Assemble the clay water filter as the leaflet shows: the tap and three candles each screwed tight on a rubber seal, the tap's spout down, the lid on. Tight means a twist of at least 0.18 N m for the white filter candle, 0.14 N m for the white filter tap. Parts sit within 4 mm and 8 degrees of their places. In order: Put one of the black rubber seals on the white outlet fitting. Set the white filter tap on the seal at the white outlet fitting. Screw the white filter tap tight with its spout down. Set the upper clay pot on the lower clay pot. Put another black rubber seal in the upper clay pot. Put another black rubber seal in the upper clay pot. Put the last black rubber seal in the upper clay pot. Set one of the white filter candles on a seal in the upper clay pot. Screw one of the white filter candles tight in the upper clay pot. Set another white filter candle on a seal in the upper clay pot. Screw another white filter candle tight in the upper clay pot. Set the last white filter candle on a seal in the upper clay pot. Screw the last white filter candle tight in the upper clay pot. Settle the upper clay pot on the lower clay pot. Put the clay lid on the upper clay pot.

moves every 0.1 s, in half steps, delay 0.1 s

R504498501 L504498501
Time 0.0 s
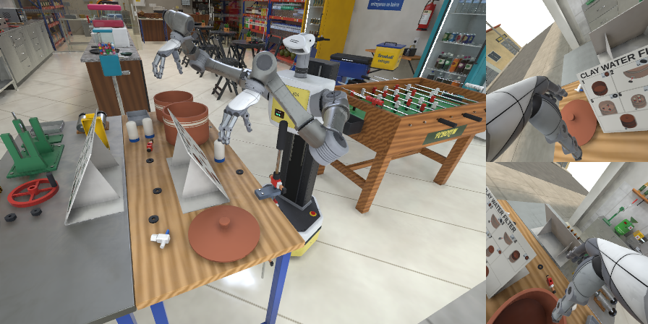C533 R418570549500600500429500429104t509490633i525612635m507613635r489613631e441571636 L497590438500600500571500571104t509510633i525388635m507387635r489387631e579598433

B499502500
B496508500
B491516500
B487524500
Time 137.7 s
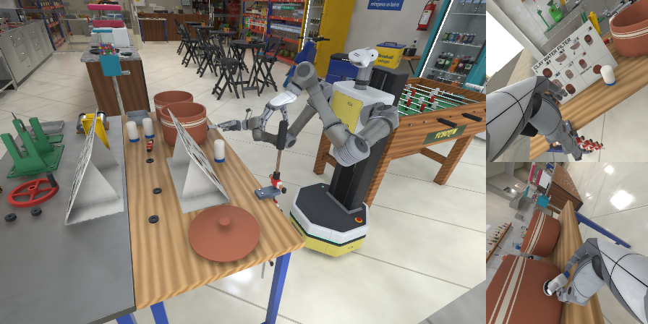C533 R471655593408501461464530588026t514521634i516580635m507547580r489543571e587693630 L537604488500600500593500538104t509510633i525388635m506387635r489387631e610612453

R501496502599498545500
R501496504599498545500e467462608
R499496504599498543500
R499494503597496543500
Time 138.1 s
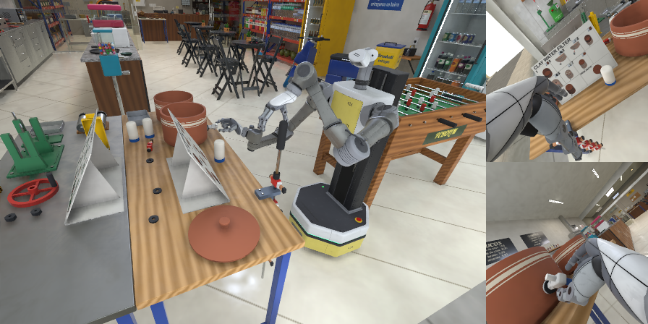C533 R471656592408501462466451580026t514521634i516580635m507547580r489543571e583689651 L537604488500600500593500538104t509510633i525388635m506387635r489387631e610612453

R500494500599496545500e444412603
R501492502599498545500
R499492504599498543500
R499492503601498542500
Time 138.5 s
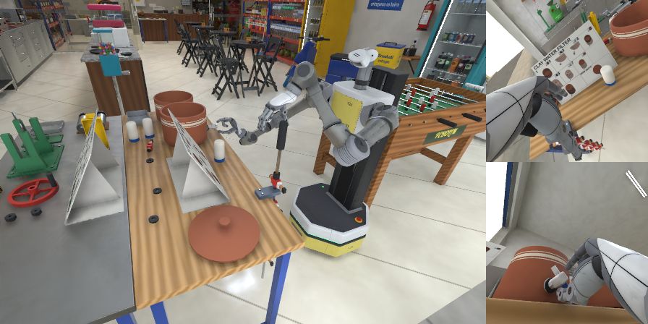C533 R471656592408500462491403523026t514521634i516580635m507547580r489543571e574673672 L537604489500600500593500538104t509510633i525388635m506387635r489387631e610612453

R499490503601498542500
R501488502601498542500
R500488500601498542500
R500488500600498540500
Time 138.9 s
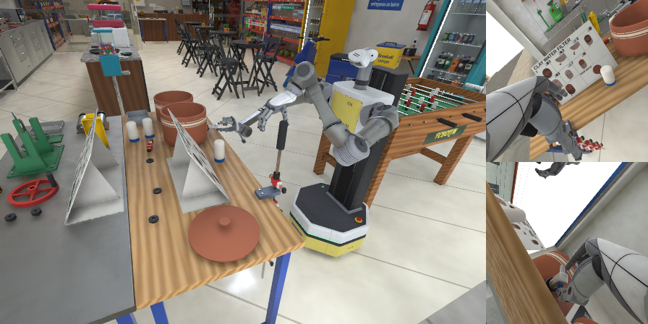C533 R471657593407500462521416450026t514521634i516580635m507547580r489543571e566651687 L537604489500600500593500538104t509510633i525388635m507387635r489387631e610612453

R502488499600496540500
R502488499601498542500
R501488497601498542500
R501490497599498538500
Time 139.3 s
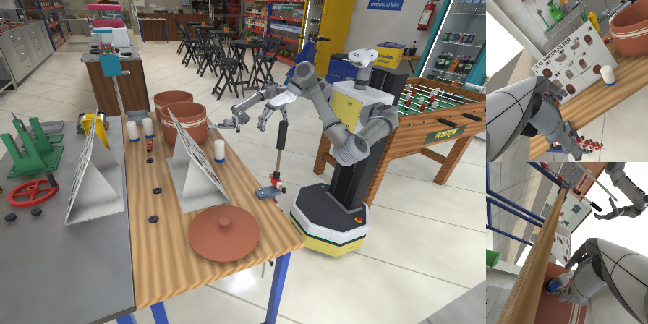C533 R471657593408499461538482409026t514521634i516580635m507547580r489543571e561625694 L537604489500600500593500538104t509510633i525388635m506387635r489387631e610612453

R500492500589500534500
R499492498579502531500
R496494495564502523500
R486492492541502513500
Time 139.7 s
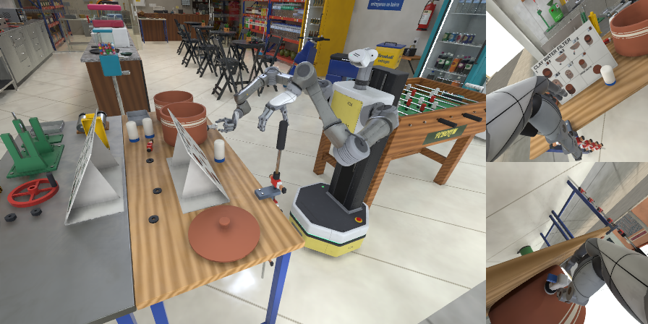C533 R471656593408498460533552421026t514521634i516580635m507547580r489543571e557599690 L537604489500600500593500538104t509510633i525388635m506387635r489387631e610612453

R483494489521500505500
R483496487
R490498489
R497498492
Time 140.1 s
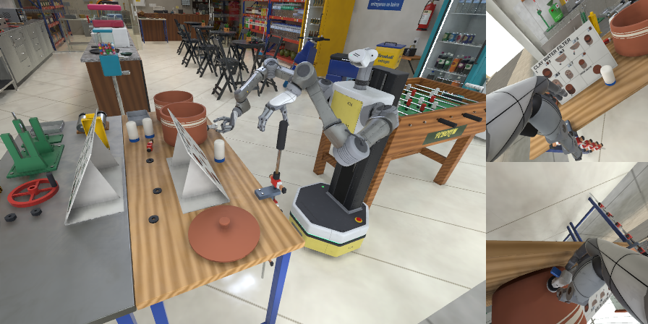C533 R467655592408499460528569434026t514521634i516580635m507547580r489543571e553587681 L537604489500600500593500538104t509510633i525388635m506387635r489387631e610612453

hold
hold
hold
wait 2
R505498496
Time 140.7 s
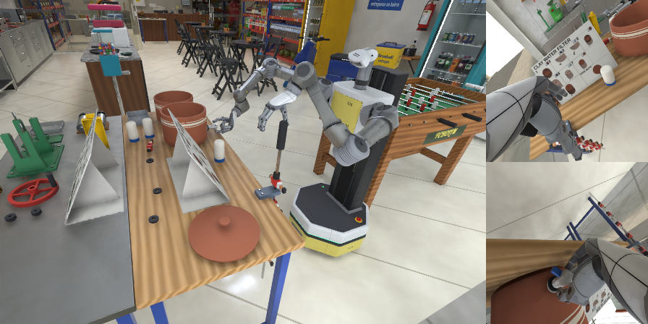C533 R466656591408500460529569433026t514521634i516580635m507547580r489543571e552587680 L537604489500600500593500538104t509510633i525388635m506387635r489387631e610612453

hold
R503498497
hold
hold
Rt500502500i500498500
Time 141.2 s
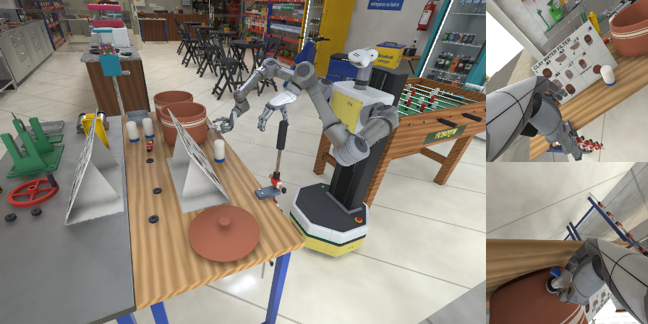C533 R466656590408500460529569433026t514521634i516580635m507547580r489543571e552587680 L537604489500600500593500538104t509510633i525388635m506387635r489387631e610612453

Rt501504500i500495500
Rt501504500
Rt501504500i500495500
Rt501503500i500495500
Rt501503500i500495500
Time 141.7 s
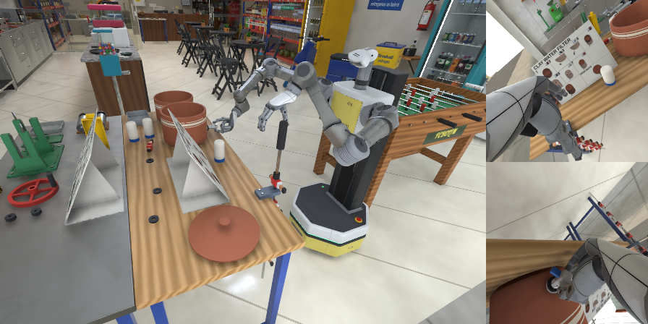C533 R466656590408500460529569433019t515526634i517575636m507547580r489543571e552587680 L537604489500600500593500538104t509510633i525388635m506387635r489387631e610612453

Rt501503500i500495500
Rt501503500i500495500
Rt501503500i500495500
Rt500503500i500495500
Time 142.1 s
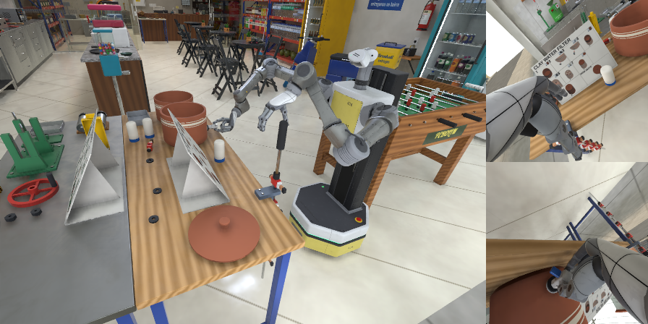C533 R466656590408500460529569433013t515529634i517569636m507547580r489543571e552587680 L537604489500600500593500538104t509510633i525388635m506387635r489387631e610612453

Rt501503501i500499500
Rt500502500i500496499
Rt501515496i502482494m500500498r500500498
Rt503528489i505470487m500500496r500500497
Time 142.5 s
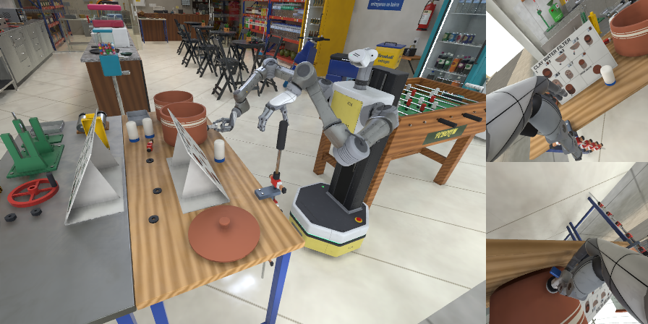C533 R466656590408500460529569433011t515531635i517568636m507547580r489543571e552587680 L537604489500600500593500538104t509510633i525388635m506387635r489387631e610612453

Rt504534485i507464482r500500497
Rt504534485m500500497r500500497
Rt504535485i506464482m500500497r500500497
Rt504534485m500500497r500500497
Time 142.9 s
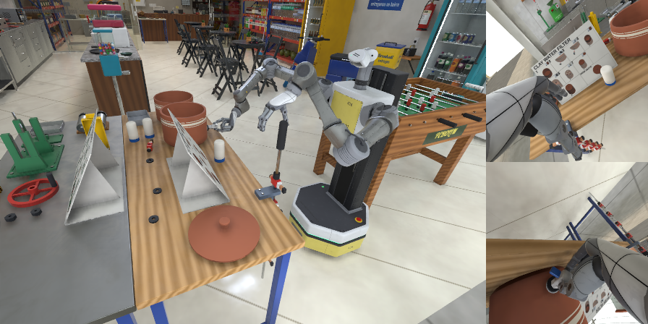C533 R466656590408500460529569433008t516532634i517566635m507547576r489543567e552587680 L537604489500600500593500538104t509510633i525388635m506387635r489387631e610612453

Rt504534485m500500497r500500497
Rt504534485m500500497r500501497
Rt504534485m500500497r500501497
R503496501497502499500t504534485m500500497
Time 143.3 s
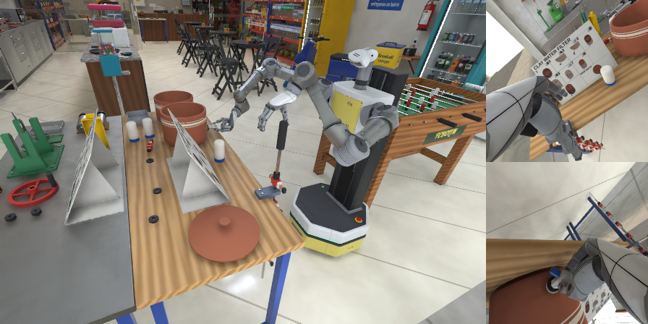C533 R466656590408500460529569433008t516532634i517566636m507548572r489544563e552587680 L537604489500600500593500538104t509510633i525388635m506387635r489387631e610612453

R503498501487502494500t504534485m500500497r500501498
R503498501462500484500t504534486m500501497
R503498501435500473500t504535485r500501499e513598540
R503498501416500467500t504535485r499502499
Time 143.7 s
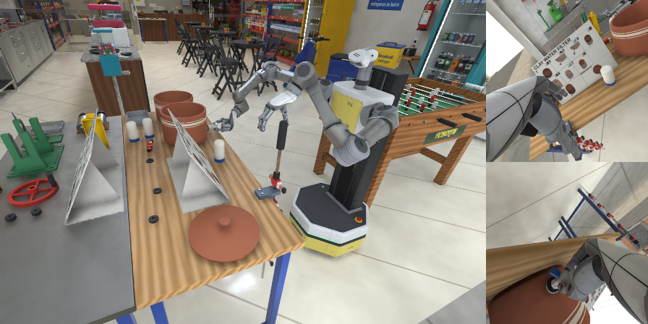C533 R466656590408501461534552421009t516532634i517565635m507548568r489545561e553592683 L537604488500600500593500538104t509510633i525388635m506387635r489387631e610612453

R501498504406500464500t504536485
R501498504403500461500t504536485
R501500502403500461500t504535485
R501500502401502462500t504535485
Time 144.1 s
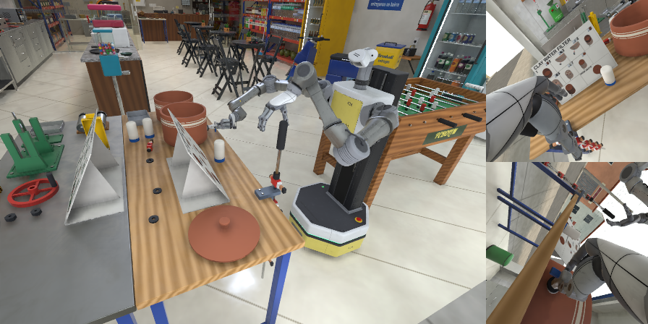C533 R466655590408502461538480410009t516532634i517565636m507549568r488547560e556615688 L537604489500600500593500538104t509510633i525388635m506387635r489387631e610612453

R503500501401502462500t504535485
R503500501401502462500t504535485
R503502501403502461500t504535485
R503502501403502461500t504535485
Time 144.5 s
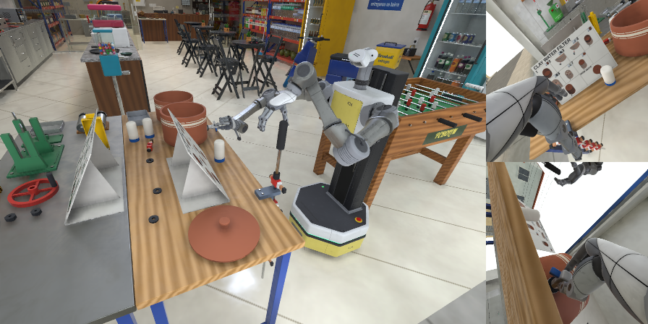C533 R466655590408502460520416450009t516532634i517565636m507549568r488547560e558638684 L537604489500600500593500538104t509510633i525388635m506387635r489387631e610612453

R504502499403502461500t504535485
R504500499403504461500t504535485
R504500499403504461500t504535485
R504500499402502459500t504535485
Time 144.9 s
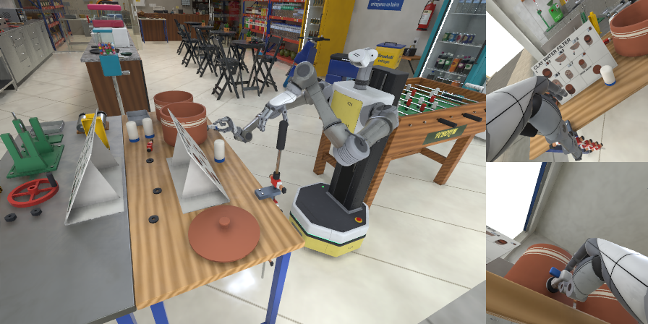C533 R466655591408501460491402518009t516532634i517565635m507549568r488547560e563658675 L537604489500600500593500538104t509510633i525388635m506387635r489387631e610612453

R504500499402502459500t504535485
R504498499403502461500t504535485e528566426
R506498498403502461500t504535485
R505498496402502459500t504536485e540568405
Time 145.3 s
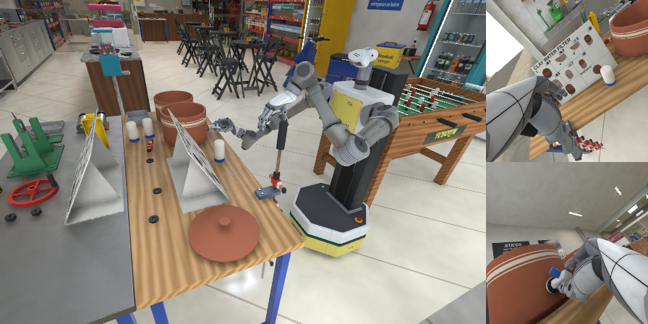C533 R466655591409500460466445577009t516532634i517565635m507549568r488547560e570675661 L537604489500600500593500538104t509510633i525388635m506387635r489387631e610612453

R505496496402502459500t504535485e559580365
R505496496404502458500t504535485e566568337
R504496499402502459500t504535485
R504496499403502461500t504535485
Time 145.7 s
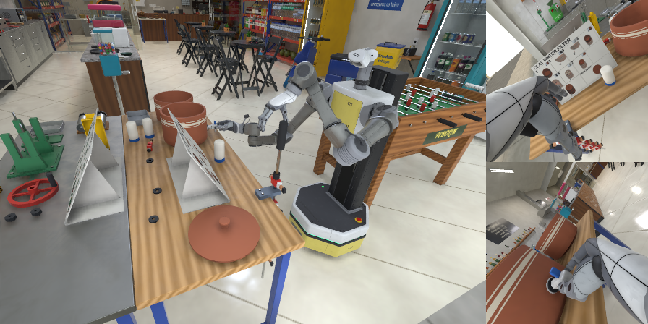C533 R466656590409501460461521589009t516532634i517565636m507549568r488547560e581690636 L537604488500600500593500538104t509510633i525388635m507387635r489387631e610612453

R504496501405502460500t504535485e497490405
R504494501404502458500t504535485e486478416
R504494501409502461500t504536485
R504494501429502469500t504535485e483474447
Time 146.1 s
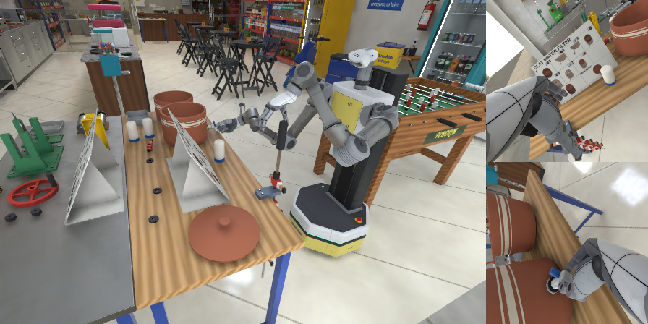C533 R466656590408499460478584550009t516532634i517565636m507549568r488547560e583689615 L537604488500600500593500538104t509510633i525388635m506387635r489387631e610612453

R503494501451500477500t504535485
R503494501474500488500t504535485
Rt504535485
Rt504535485
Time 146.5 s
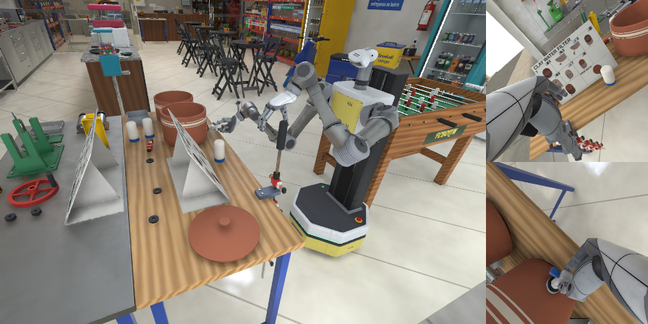C533 R466656590408500461491597521009t516532634i517565636m507549568r488547560e581685607 L537604488500600500593500538104t509510633i525388635m506387635r489387631e610612453

Rt504535485
Rt504535485
Rt504534487i506466484
Rt502517495i503483494
